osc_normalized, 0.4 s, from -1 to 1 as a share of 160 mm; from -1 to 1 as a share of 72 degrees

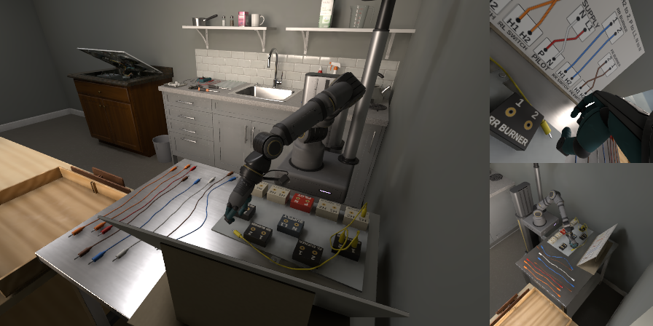R 567 -62 167, -3 -17 -98, 98 -18 0, 12, tips 14 23 91, 14 57 91, 6 37 62. Base. Camera 1004 188 621, -78 -40 -49, -47 88 1

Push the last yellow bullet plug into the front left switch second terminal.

[0.002, -0.002, -0.028, 0.000, 0.000, 0.000, 0.71, 0.000, 0.000, 0.000, 0.000, 0.000, 0.000, 0.000, 0.000, 0.000, 0.000, 0.000, 0.000]
